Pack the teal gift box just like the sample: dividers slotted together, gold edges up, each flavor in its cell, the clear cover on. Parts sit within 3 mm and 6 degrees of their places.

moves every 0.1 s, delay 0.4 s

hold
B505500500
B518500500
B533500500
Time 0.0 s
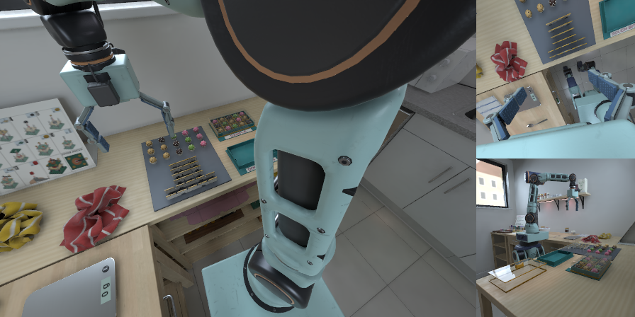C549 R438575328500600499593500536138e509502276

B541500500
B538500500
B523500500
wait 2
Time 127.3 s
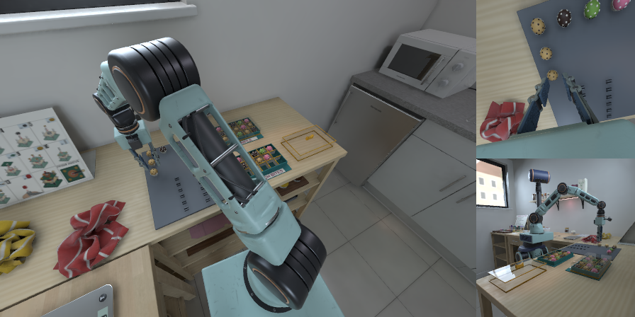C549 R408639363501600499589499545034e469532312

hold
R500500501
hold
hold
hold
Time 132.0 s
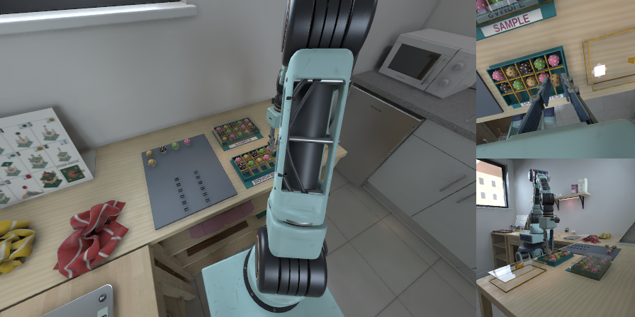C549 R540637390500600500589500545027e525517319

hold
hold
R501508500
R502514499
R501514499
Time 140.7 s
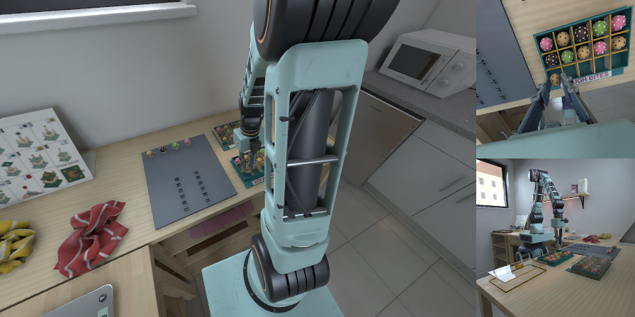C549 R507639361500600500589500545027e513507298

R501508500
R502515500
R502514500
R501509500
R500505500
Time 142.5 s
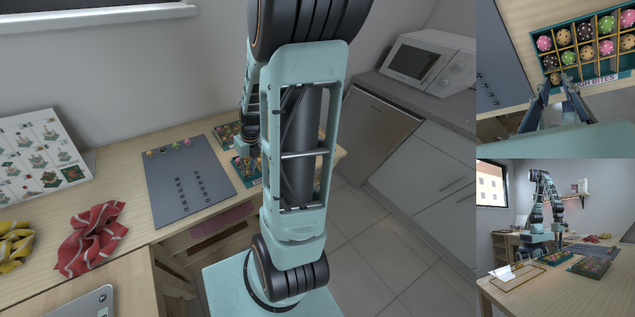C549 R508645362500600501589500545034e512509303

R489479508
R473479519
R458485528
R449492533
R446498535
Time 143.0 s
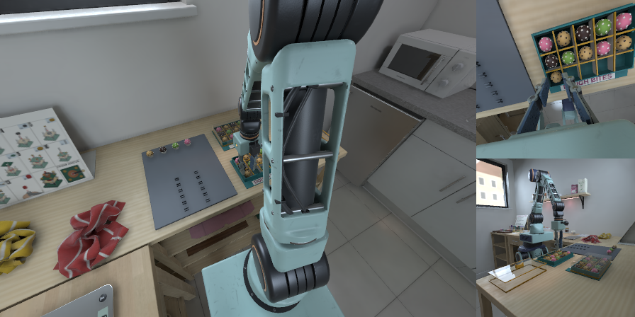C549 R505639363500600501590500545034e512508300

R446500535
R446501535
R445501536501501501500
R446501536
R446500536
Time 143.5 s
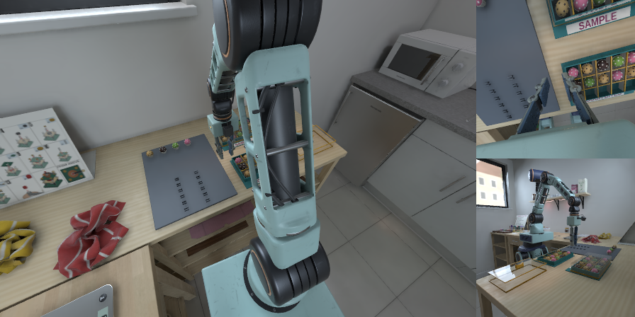C549 R476635382501600500589500545034e501515311

R447501535
R449503534
R456506529
R469510520
R482510512501500501500
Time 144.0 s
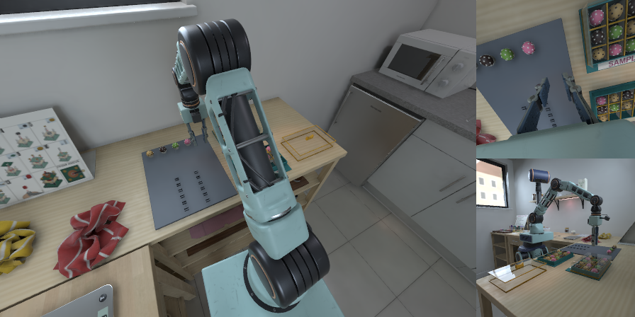C549 R446635401500600499590500544034e486532327

R493509506
R499506502
R501504500
hold
hold
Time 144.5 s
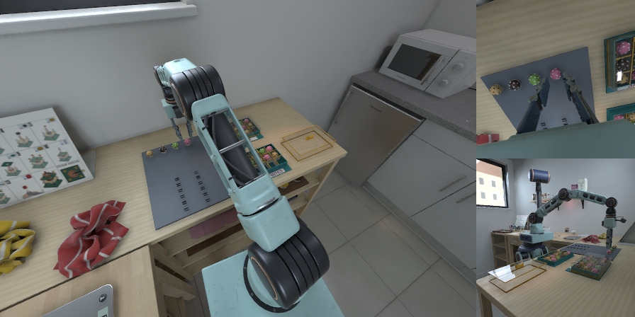C549 R434640409500600500590500544034e477549335

R500500501
hold
hold
hold
R500504501
R500509503
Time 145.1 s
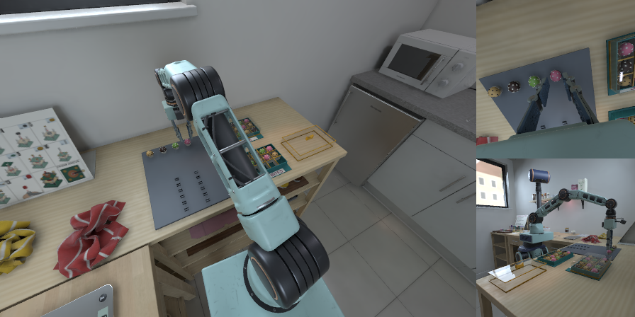C549 R434641409500600500590500544034e477548335

R500512502500500499500
R500512500
R500509500
R500506500
hold
hold
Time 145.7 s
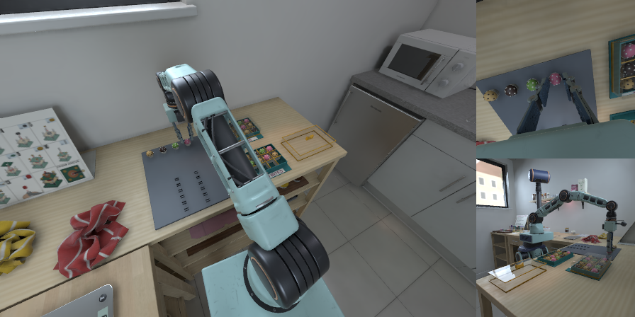C549 R435646409501600500590499544034e477551336

hold
R500500500500500500492
hold
hold
hold
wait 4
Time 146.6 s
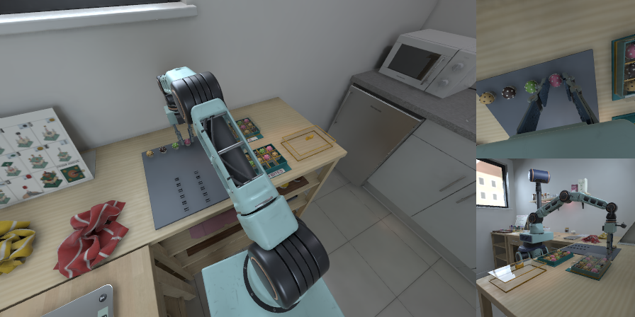C549 R434647409501600500590499544034e476552336

hold
hold
R500490500
R502480499
R513472494
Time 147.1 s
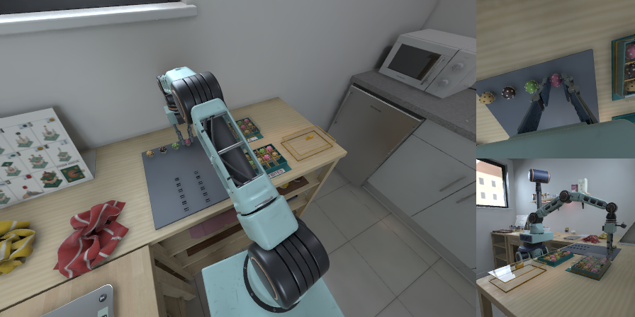C549 R434647409501600500590499544028e476552336

R526471486
R541478478
R551489473
R556496471e527460474
R555498471499499500500e526467475
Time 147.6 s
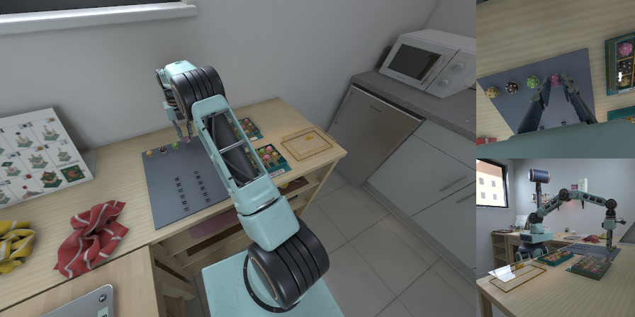C549 R438638407501600500590499544027e481542332

R555500470
R555500470
R556500470
R556500470
R555500471
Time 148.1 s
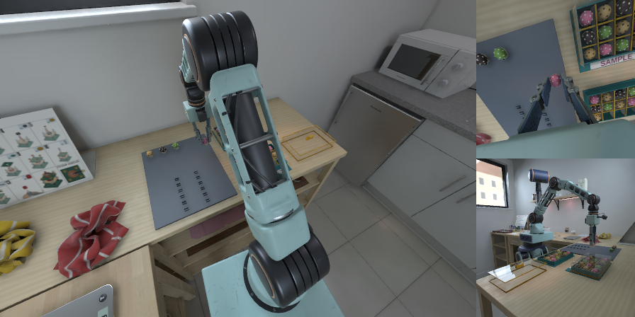C549 R469634391499600501589500545027e496521318

R555500471
R551502472
R548504474
R536508480
R524511487
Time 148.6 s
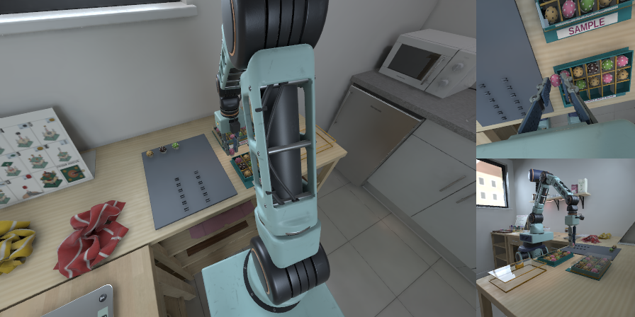C549 R499634375500600501589500545027e510510305

R511510494
R503508498
R500505501
R499503501
hold
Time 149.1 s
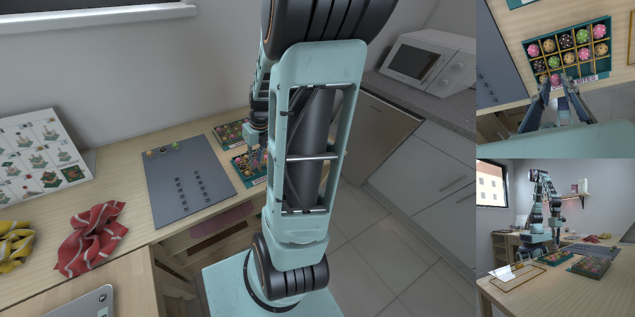C549 R517638366500600501589500545027e515508301

R500501500
hold
hold
hold
R501507499
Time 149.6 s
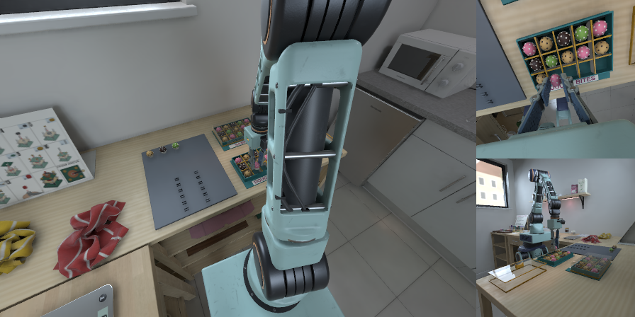C549 R517640366500600500589500545027e515508303

R501513499
R501513500
R500509500
R500505500
hold
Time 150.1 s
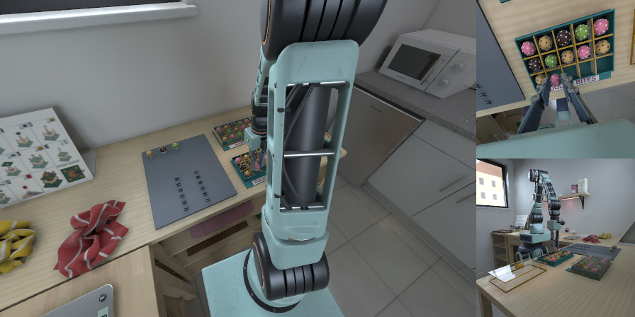C549 R517643366500600500590500545027e515509305

hold
hold
R500500500500500500507
hold
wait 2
R499494500
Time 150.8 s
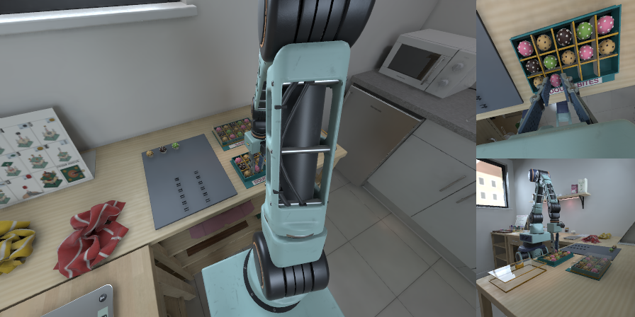C549 R517645366500600500590500545027e515510306

R498484501
R486478505
R467479513
R452485520
R443493523
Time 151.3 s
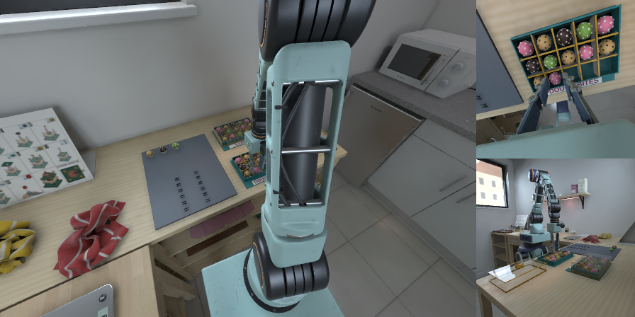C549 R517643366500600500590500545034e515509304

R441498523
R438500524500500501500
R438500524
R439500524
R440500523
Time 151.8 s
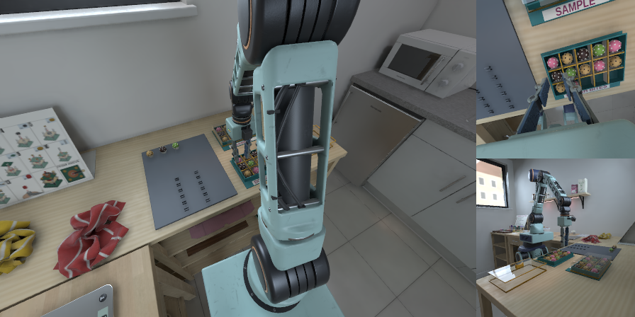C549 R495635375501600500590499545034e506512308

R438501524501500501500
R439501525
R439500524
R440501524
R442503523
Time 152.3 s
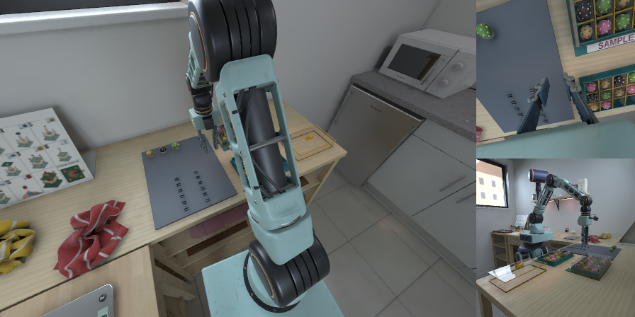C549 R461635387500600499590500545034e491523319

R451506520
R465510514
R480511509
R492509504
R499506502
